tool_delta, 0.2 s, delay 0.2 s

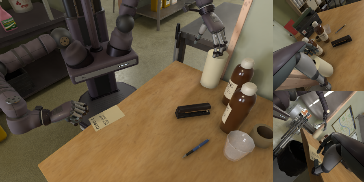R -256 617 492, 62 76 19, 67 -64 38, 12, tips 15 16 122, 17 51 124, 7 35 79, -9 32 71, -22 32 63. L 303 436 733, 0 100 0, -43 0 90, 114, tips 15 24 137, 21 -109 141, 4 -109 141, -13 -110 136, -28 -111 118. Camera 648, -3 69 72, 100 5 0

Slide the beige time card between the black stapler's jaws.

R506482514484508508488t501508499i501493496m500500499r500500498l500500499 L500500500
